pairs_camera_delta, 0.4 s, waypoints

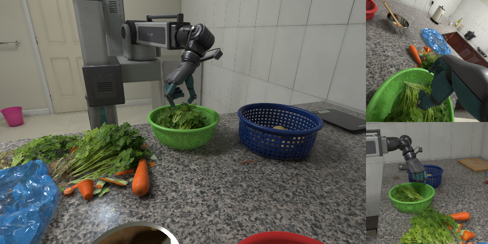R -5 -56 688, 6 94 33, -78 25 -58, 32, tips 15 12 111, 15 83 111, 6 36 87, -9 32 78, -18 32 70. Camera 375, 0 -92 -39

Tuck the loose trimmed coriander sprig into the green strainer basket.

position x=+49 y=-78 z=-14 rotation rx=+0.0 ry=-0.1 rz=+0.1 grip=+3 thumb thumb_x=+0 thumb_y=-2 thumb_z=+2 index index_x=+0 index_y=+2 index_z=+2 middle middle_x=+0 middle_y=+0 middle_z=-1 ring ring_x=+0 ring_y=+0 ring_z=-1 little little_x=+0 little_y=+0 little_z=+1
